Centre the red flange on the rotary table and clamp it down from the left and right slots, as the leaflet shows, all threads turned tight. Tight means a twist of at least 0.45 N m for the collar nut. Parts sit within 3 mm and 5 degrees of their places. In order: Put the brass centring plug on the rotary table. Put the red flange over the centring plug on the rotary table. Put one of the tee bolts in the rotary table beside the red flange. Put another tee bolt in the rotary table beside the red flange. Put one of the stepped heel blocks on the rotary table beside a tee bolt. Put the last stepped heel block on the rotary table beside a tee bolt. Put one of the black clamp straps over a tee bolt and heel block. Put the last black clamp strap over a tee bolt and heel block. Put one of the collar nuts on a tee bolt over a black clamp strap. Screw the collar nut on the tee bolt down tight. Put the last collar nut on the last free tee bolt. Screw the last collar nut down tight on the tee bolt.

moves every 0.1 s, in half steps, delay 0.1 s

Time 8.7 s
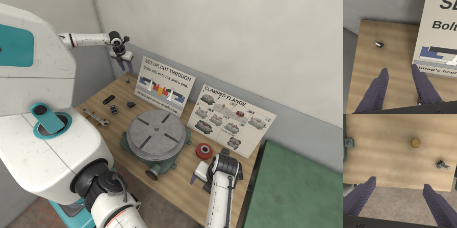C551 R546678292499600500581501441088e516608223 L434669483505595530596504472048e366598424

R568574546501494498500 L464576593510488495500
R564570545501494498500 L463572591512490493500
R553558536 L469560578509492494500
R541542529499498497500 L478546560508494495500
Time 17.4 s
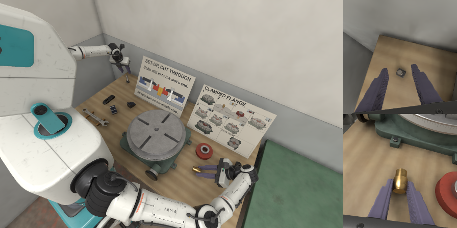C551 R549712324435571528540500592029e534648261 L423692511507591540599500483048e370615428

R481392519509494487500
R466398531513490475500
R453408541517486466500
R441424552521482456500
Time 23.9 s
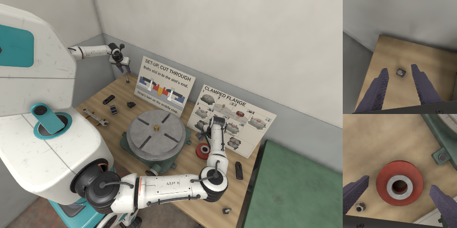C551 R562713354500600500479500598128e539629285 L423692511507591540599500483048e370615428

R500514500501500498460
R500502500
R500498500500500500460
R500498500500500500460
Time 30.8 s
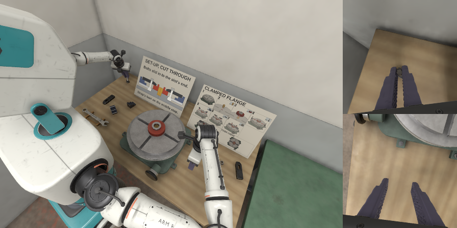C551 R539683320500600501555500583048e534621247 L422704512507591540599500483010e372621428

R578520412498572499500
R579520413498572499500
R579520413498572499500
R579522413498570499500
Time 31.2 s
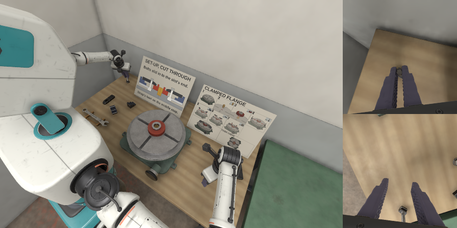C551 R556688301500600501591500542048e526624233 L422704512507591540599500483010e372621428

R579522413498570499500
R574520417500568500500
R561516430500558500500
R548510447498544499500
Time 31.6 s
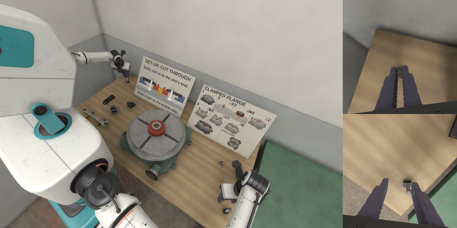C551 R573692282499600501600501491048e522624227 L422704512507591540599500483010e372621428

R526506471498522499500
R507502493499506497500
R500500500
hold
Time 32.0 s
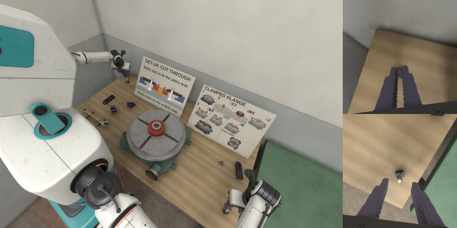C551 R577693277500600500597500476048e521624227 L422704512507591540599500483010e372621428

hold
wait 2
R501502503
hold
hold
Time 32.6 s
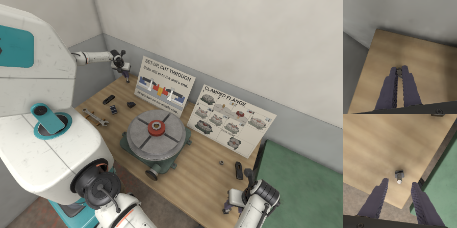C551 R578694277500600500597500477048e521624227 L422704512507591540599500483010e372621428

hold
L504464486498490496500
L509434468492476490500
L520430432481448481500
L529450400474422474500
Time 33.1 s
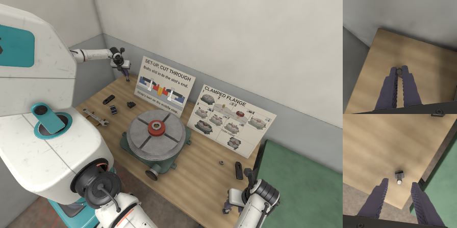C551 R578694278500600500597500477048e522624227 L423697509506592539600496492010e370617428

L534468384472410473500
L533480378468404475500e490466494
L533484378468402480500e500470493
L534482380468402484500e504474493
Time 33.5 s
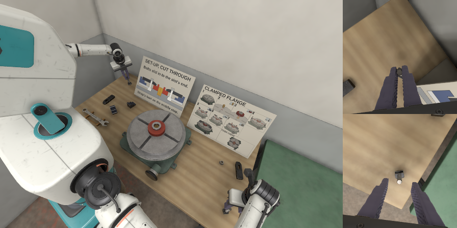C551 R578694277500600500597500477048e522624227 L430689485505597523582482554010e366608427

L534484377469400489500e507474493
L534482377469400492500
L533482378471400498500
L534480380470400502500
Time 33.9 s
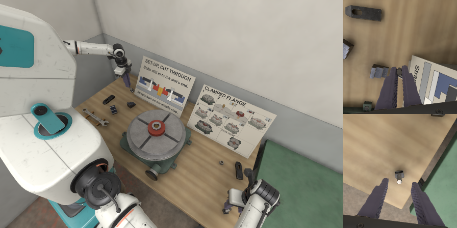C551 R578694277500600500597500477048e522624227 L437685459504600505522495598010e367602426

L535482378471400508500
L534480380471400512500e528472489
L533480381472400518500e532470487
L533480381472402522500e533472486
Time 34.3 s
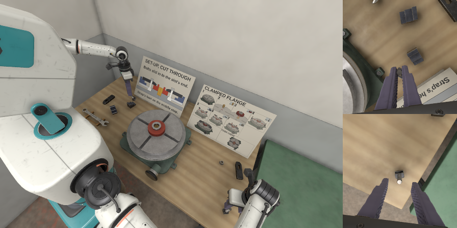C551 R578694277500600500597500477048e522624227 L444681433503599486449514585010e372597424

L534480380471402527500
L534478384474406529500
L528482401477420528500
L522486424482438524500
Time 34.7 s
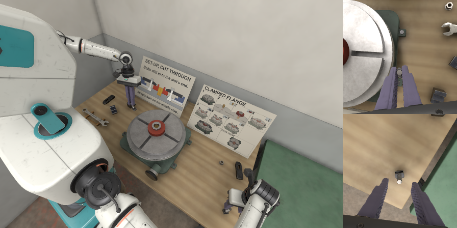C551 R578694277500600500597500477048e522624227 L451676407501595467404510527010e379591420

L513492458489466514500
L504496486497488505500
hold
hold
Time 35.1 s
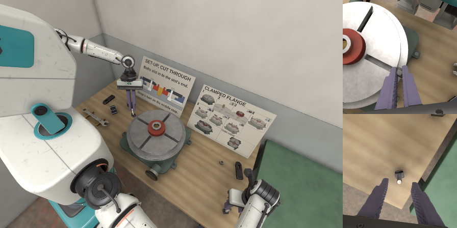C551 R578694277500600500597500477048e522624227 L454674397501592460400500497010e383589419

L502516504
L504530505e503530514
L503532502
L502524501
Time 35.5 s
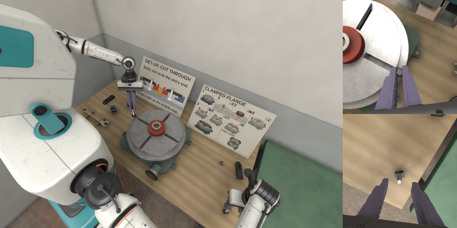C551 R578694277500600500597500477048e521624227 L455678397501592460400500497010e383592420

L500516500
L500510500
L508504495
L518500487
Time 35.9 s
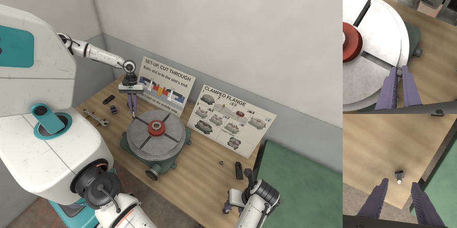C551 R578694277500600500597500477048e521624227 L455682397501592460400500497010e384594421

L526500481
L536500478
L547500471
L557500463
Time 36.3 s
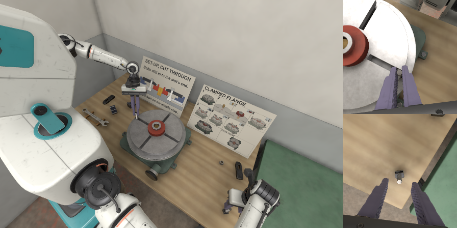C551 R578694277500600500597500477048e521624227 L460682394501592460400500497010e389595419

L560500462
L553500465
L538500474
L524500485
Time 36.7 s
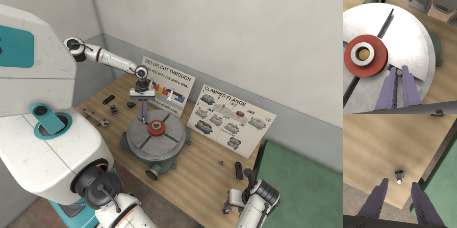C551 R578694277500600500597500477048e521624227 L472682386500592460400499497010e401596415

L512500493
hold
hold
R500522500 L500500500500500500524
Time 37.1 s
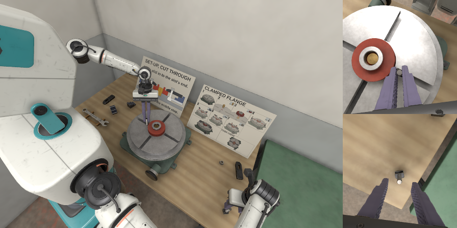C551 R578694277500600500597500477048e522624227 L476682384501592460400500497010e403597414

R498544499500502500500
R498550499
R500544500500502500460
R500528500500500500460
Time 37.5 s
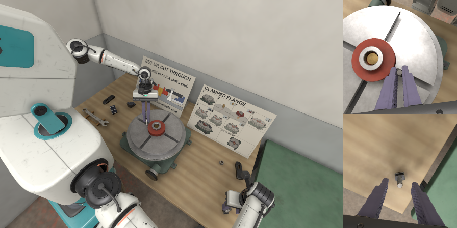C551 R577701277500600500597500476048e522624227 L476682384501592460400500497010e404597414

R500512500500500500460 L500494500
L499464502
L494434506503500499538
L466436523511494505500
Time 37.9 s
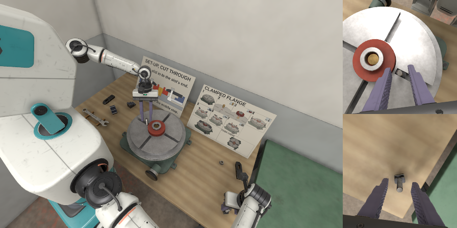C551 R577705277500600500597500475048e522625228 L476679384501592460400500497034e403595414

L437458543521488511500
L416500560527484513500e448446493
R500498500500500500460 L408540569531484515500e450462497
R500500500500500500475 L405556570532482516500e448494514
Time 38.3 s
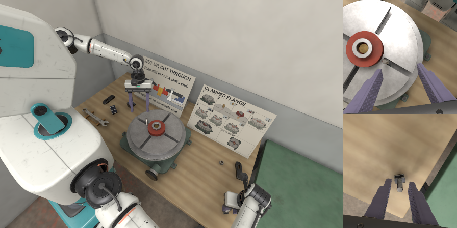C551 R577705277500600500597500475025e522624228 L464670392498596473401495489072e393584412

L405556570534482514500e442520532
R500500500 L405556570534482510500e441528533
L405556570534482510500e441536533
L404556569536482511500e440550535
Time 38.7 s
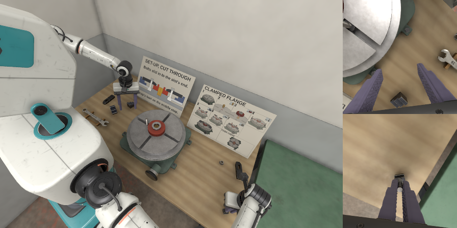C551 R577705277500600500597500475010e522624228 L443683408491600497404491473072e380586417

L404554572537482509500e440556531
L407552571536484507500e437566528
L411550569535484505500e437574524
L426542557530486505500e447560516
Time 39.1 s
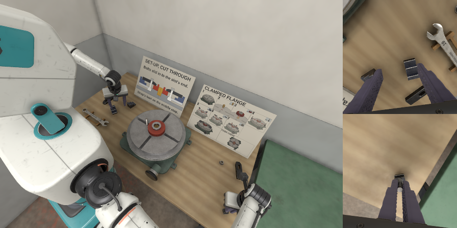C551 R577705277500600500597500475010e522624228 L422695423484597521409494459072e366598424

L443530542524490503500e461548509
L469514523513494501500e476526504
Le494510501
L499500502502500501500
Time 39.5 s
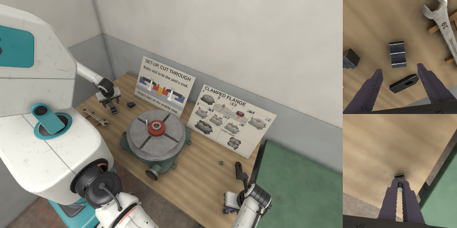C551 R577705277500600500597500475010e522625228 L410701432480592535413500451072e357609427

hold
hold
R486474517500482500500
R471450541500462500500
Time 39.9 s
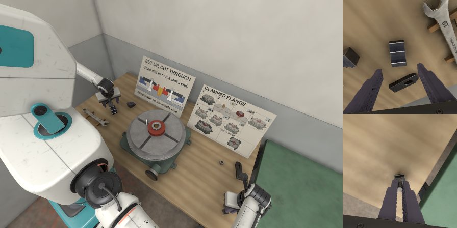C551 R577705277500600500597500475010e522624228 L410701432480591536413500451072e357609427

R454448568500436500500
R438460589500416500500
R432468599500408500500
R431468601500406500500
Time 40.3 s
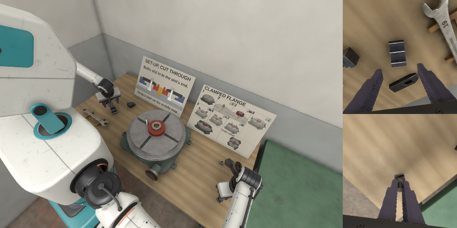C551 R568695291501600500598499520010e524624230 L410701432480591536413500451072e357609427

R432468599501406503500
R432466599501406503500
R432468599502406501500e535490568 Le500502500
R432468599500406500500e533484575
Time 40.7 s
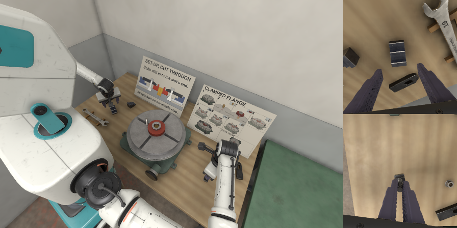C551 R553688313500600500561500579010e531624241 L410701432480591536413500451072e357609427

R430466598500406500500
R430468598502406501500
R432468599502408501500
R434468596502410501500e513482599
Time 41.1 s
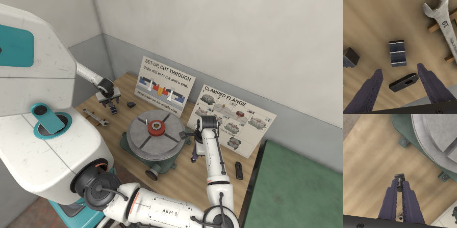C551 R538681334500600500494500600010e537621259 L410701432480591536413500451072e357609427

R447472580502424501500e505482584
R460480560502444501500e501488562 L500500500
R477490533503468499500
hold
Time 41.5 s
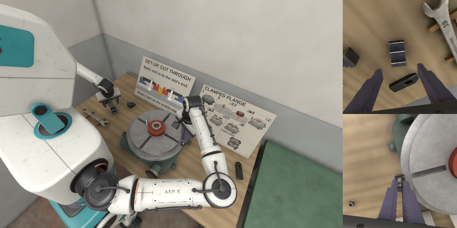C551 R526675351500600500441500581010e539618278 L410701432480591536413500451072e357609427

hold
hold
hold
R500498500
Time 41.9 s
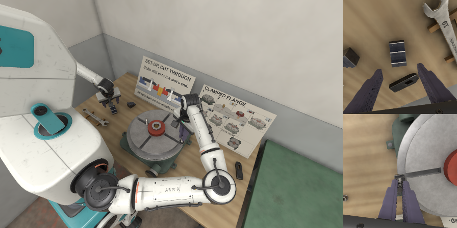C551 R525675353500600501437499578010e539617279 L410701432480591536413500451072e357609427

R500508500
R500524500
R501534498
R500528500500502500500
R500520500
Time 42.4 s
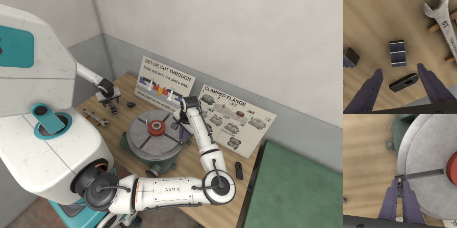C551 R525679353500600500437500578010e539619279 L410701432480591536413500451072e357609427

R500512500
R495506504
R486502507
R477500514
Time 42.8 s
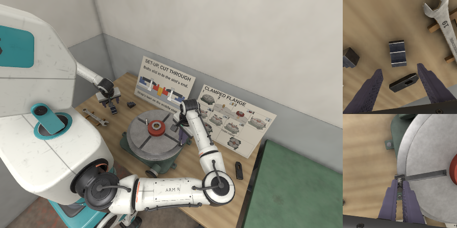C551 R525683353500600500438500579010e539621279 L410701432480591536413500451072e357609427

R471500519
R459500526
R447500535e494492546
R439500539
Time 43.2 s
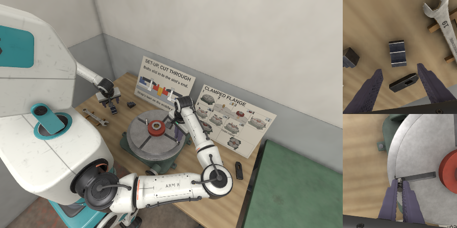C551 R519683357500600500438500579010e539621285 L410701432480591536413500451072e357609427

R443500537
R455500530
R471500519
R484500511
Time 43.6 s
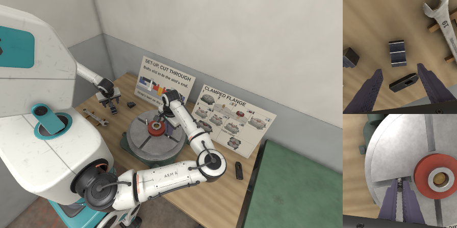C551 R507683365500600500438500579010e537619296 L410701432480591536413500451072e357610427

hold
hold
R500500500500500500524 L502528497500504500500
L505554492500508500500e509542508
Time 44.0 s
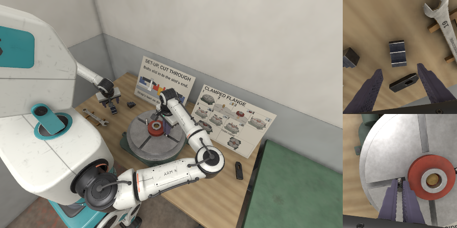C551 R505683366500600500438500579010e536619298 L410701432480591536413500451072e357610427

L503564495
L501558498500502500460
L502536501500502500460
R500494500 L502514501500500500460
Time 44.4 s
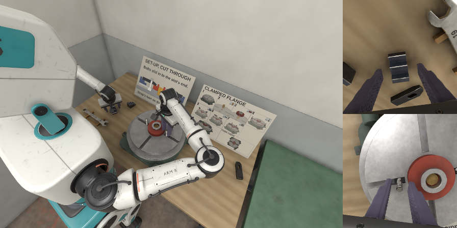C551 R505683366500600500438500579034e536619298 L410714431481591536411500454072e360618428

R500466500 L500502500500500500460
R506436499500504500534 L500498500500500500460
R531428489504520500500 L500498500501500498490
R560444477507540500500e510476447 L500498500500500500490
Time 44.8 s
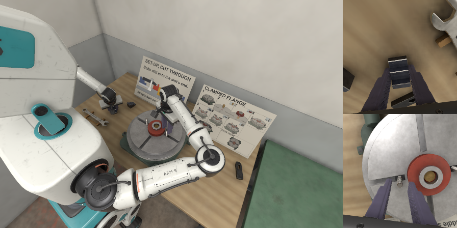C551 R505676366500600500439500579034e536617298 L410716431481591537411500454036e361619428

R584484466509556501500e515492421 L500498500500500500490
R597524463511564502500
R603542461512568503500
R603544461512570503500 L501498498
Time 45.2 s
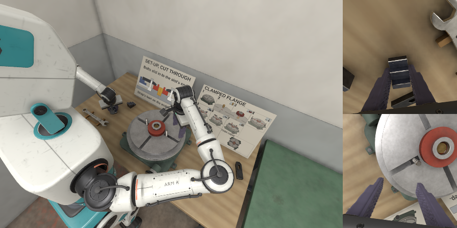C551 R522671360501600507473493596068e539615283 L410716431481591537411500454036e360619428

R603542461513568506500
R601542460513568509500
R604542460513568509500
R603542461513566509500
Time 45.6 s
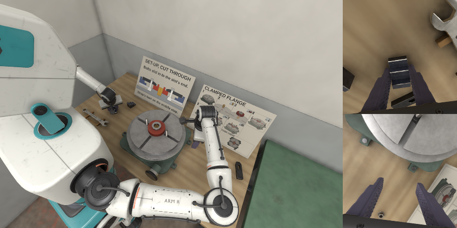C551 R544680351502599516525484595068e539622266 L410716431481591537411500454036e360619428

R603542461512566510500e491510454
R601542460513566513500e493506467
R603542461515566514500
R603542461515566514500
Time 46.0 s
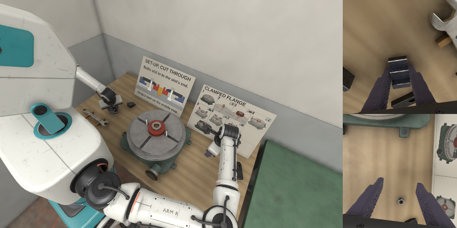C551 R567690343503597524570480569068e537624256 L411716431481591537411500454036e360619428

R603540461515566517500
R600540462514564519500
R600542462514564519500
R596540464514562519500
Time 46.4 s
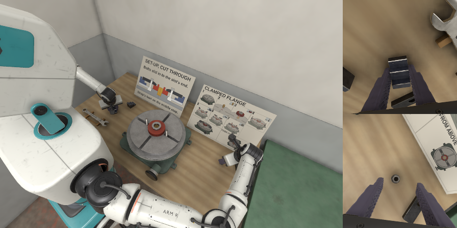C551 R589699334504594533596487525068e536628256 L411716431481591537411500454036e360619428

R582532469514550516500
R561524479510536514500
R533514490506520506500
hold
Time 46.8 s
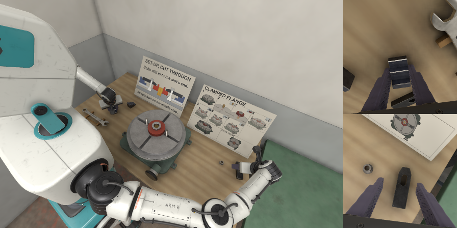C551 R607706327506591540599500486068e538633264 L411716431481591537411500454036e360619428

hold
hold
R502500501500500500500
hold
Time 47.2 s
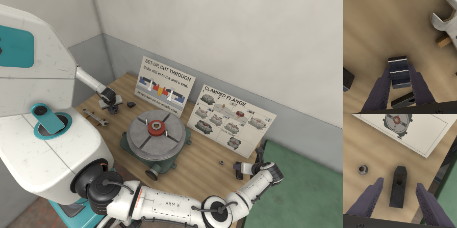C551 R608707327507591540599500483068e538633264 L411716431481591537411500454036e361619428

hold
hold
L500496500
hold
hold
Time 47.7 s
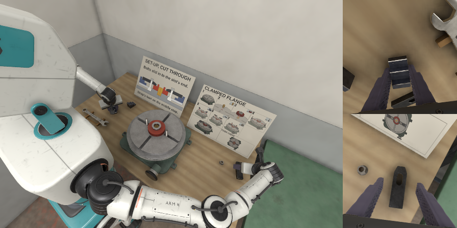C551 R608707327507591541599500483068e538633265 L410715431481591537411500454036e360619428

hold
L510464495497506501500
L525430490493514503500
L558418480487532506500
L589424469481550507500
